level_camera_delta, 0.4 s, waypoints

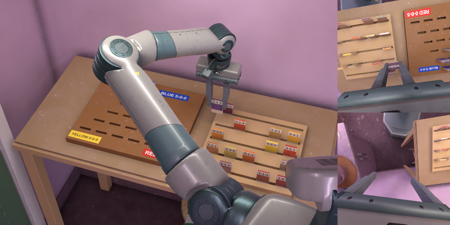R 644 1075 992, 0 100 0, -81 0 59, 128. L 114 1185 1167, 0 100 0, -94 0 33, 37. Base. Camera 1316, -2 72 69, 100 3 0

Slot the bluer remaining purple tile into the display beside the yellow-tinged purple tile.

R499500501 L337495548500500501491 B500500500
